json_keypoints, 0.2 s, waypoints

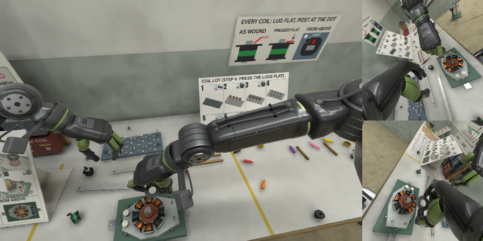R 302 108 942, 1 1 -100, -4 100 1, 21, tips 17 22 106, 17 72 107, 6 44 67, -10 42 59, -21 41 54. L 359 251 1005, -1 1 -100, -36 93 1, 33, tips 15 -23 124, 24 -70 125, 6 -71 125, -10 -40 66, -22 -39 59. Base. Head 6 41. Camera 106 11 1382, 75 7 -66, 10 -100 0
{"right": {"points": [301.0, 106.7, 1061.5, 302.6, 87.6, 941.3, 300.9, 128.4, 941.7], "thumb": [16.6, 21.8, 106.2], "index": [16.7, 71.8, 107.2], "middle": [6.1, 43.6, 66.8], "ring": [-9.6, 41.7, 59.4], "little": [-21.5, 40.8, 53.7]}, "left": {"points": [360.2, 249.8, 1125.3, 350.0, 275.3, 1005.6, 368.8, 226.0, 1005.1], "thumb": [14.9, -22.7, 124.3], "index": [24.0, -70.1, 125.0], "middle": [6.4, -70.8, 125.0], "ring": [-9.9, -40.2, 66.1], "little": [-21.5, -38.7, 59.3]}, "base": [0.0, 0.0, 0.000], "head": [0.099, 0.719]}

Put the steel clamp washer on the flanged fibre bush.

{"right": {"points": [280.2, 124.2, 1027.5, 280.9, 113.4, 907.3, 280.6, 139.4, 907.8], "thumb": [16.8, 26.0, 105.0], "index": [17.7, 65.8, 106.2], "middle": [6.1, 44.6, 65.8], "ring": [-10.6, 41.7, 58.4], "little": [-21.5, 40.8, 52.7]}, "left": {"points": [360.1, 249.9, 1125.4, 349.9, 275.3, 1005.7, 368.7, 226.2, 1005.2], "thumb": [15.0, -22.3, 124.3], "index": [24.0, -70.2, 125.0], "middle": [6.1, -71.4, 124.9], "ring": [-9.9, -40.3, 65.5], "little": [-21.1, -39.0, 58.5]}, "base": [-0.1, -0.1, 0.000], "head": [0.101, 0.718]}
